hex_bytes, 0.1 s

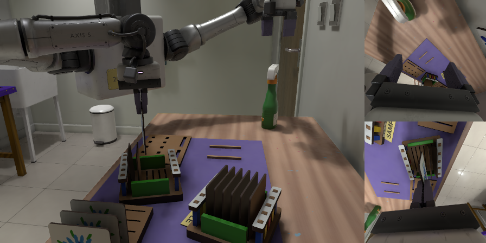R -103 185 660, 0 100 0, -98 0 -18, 2. L 312 34 990, 0 100 0, 39 0 -92, 94. Base. Camera 413, -1 32 95, 100 3 0

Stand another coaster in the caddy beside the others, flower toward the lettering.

8007EC9217AF803817FFF800800800800800800000800800800
